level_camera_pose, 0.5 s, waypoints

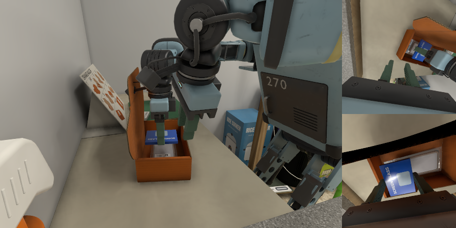R -32 259 478, 1 100 0, -4 0 100, 73. L 30 166 335, -8 94 32, -23 -34 91, 31. Base. Camera 377, 0 38 93, 100 1 0
R492565370501600500496500600073 L507542334492594532477466591031 B500500500

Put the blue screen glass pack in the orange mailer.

R491574370501600499496501600070
